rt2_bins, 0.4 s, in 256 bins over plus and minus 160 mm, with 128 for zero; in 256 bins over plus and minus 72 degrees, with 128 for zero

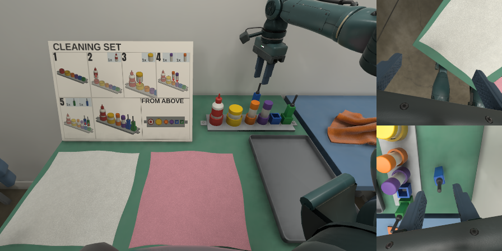R 527 -515 135, -1 -1 -100, 98 -22 -1, 42. L 386 229 164, 0 0 -100, 0 -100 0, 110. Base. Head -25 42. Camera 105 -35 435, 67 -31 -67, -42 -91 0

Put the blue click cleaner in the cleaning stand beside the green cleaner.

0 127 127 103 128 128 127 158 128 128 128 128 128 128 0 128 128 128 128 128
